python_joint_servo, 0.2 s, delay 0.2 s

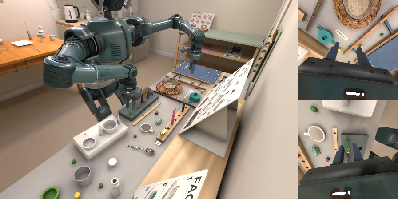R joints 98 47 -115 134 -99 73 -18, 306 -161 81, 0 0 -100, -97 -26 1, 26. L joints 112 63 -115 105 -82 82 70, 442 323 163, 1 -1 -100, -50 86 -1, 54. Torso joints 364. Base. Camera 741 -650 605, -44 68 -59, 82 57 4
right.servo_j([1.709, 0.825, -2.004, 2.341, -1.732, 1.271, -0.309])
right.gripper.move(0.026)
left.servo_j([1.951, 1.105, -2.008, 1.839, -1.434, 1.426, 1.215])
left.gripper.move(0.054)
torso.move(0.364)
base.move(0.000, 0.000, 0.000)

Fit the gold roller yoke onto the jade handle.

right.servo_j([1.748, 0.837, -1.970, 2.353, -1.671, 1.301, -0.323])
right.gripper.move(0.027)
